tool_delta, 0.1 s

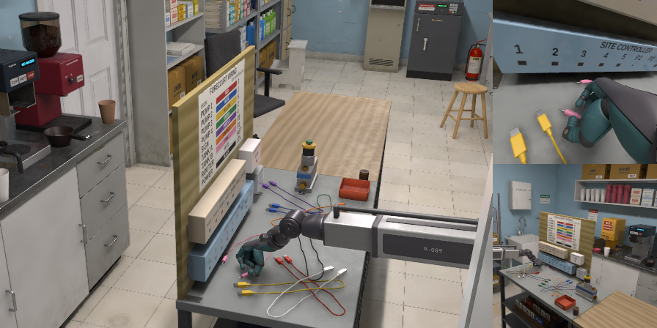R 20 1017 1509, -26 92 -29, -62 7 78, 6, tips 17 30 104, 18 65 105, 6 36 86, -9 31 78, -18 32 70. Base. Camera 1028, 1 40 92, 100 -2 0

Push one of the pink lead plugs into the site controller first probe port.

R500502506500500500496t501504498i501496498m500500498r500500498l500500499 B500500500
